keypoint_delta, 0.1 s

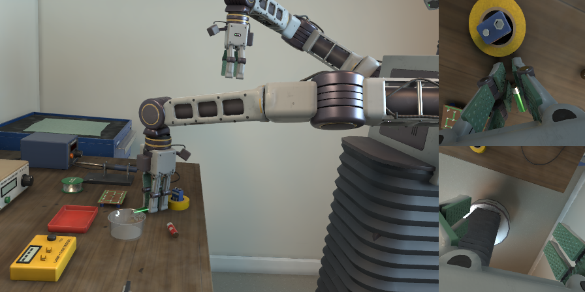R 41 50 1083, 0 100 0, -8 0 100, 112. L -126 369 858, 1 100 2, 67 1 -74, 13. Camera 389, 2 23 97, 100 -10 0

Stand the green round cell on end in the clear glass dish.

R500500500500500500500500500 L500499501492500509509500490
